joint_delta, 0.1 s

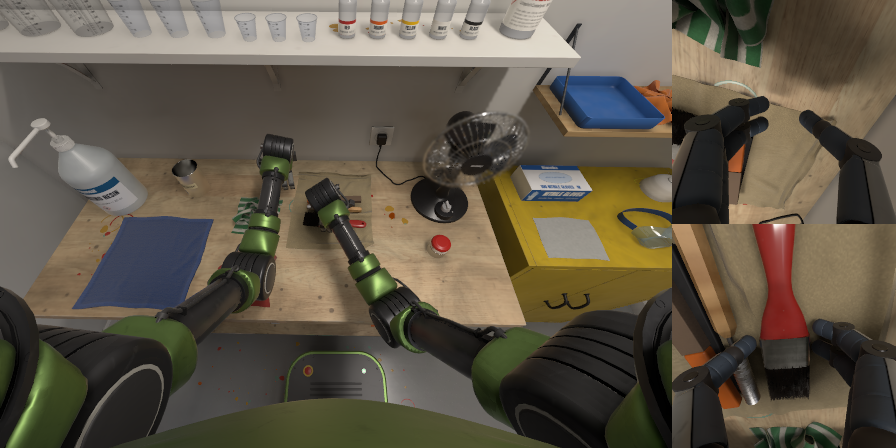R joints -30 21 84 -24 -72 -143, 593 26 918, 0 0 -100, -99 10 0, 56, tips 0 -37 145, 12 36 147, -12 36 147. L joints -6 31 76 -13 -65 -163, 728 173 972, 6 1 -100, 98 17 6, 30, tips 0 24 146, 12 -23 146, -12 -23 146. Torso joints 686. Base. Head 0 58. Camera 104 1 1677, 53 0 -85, 0 -100 0

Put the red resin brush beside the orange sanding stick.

R500500500500500500493t500505500i500495500m500495500 L500500500500500500499t500501500i500500500m500500500 B500500500
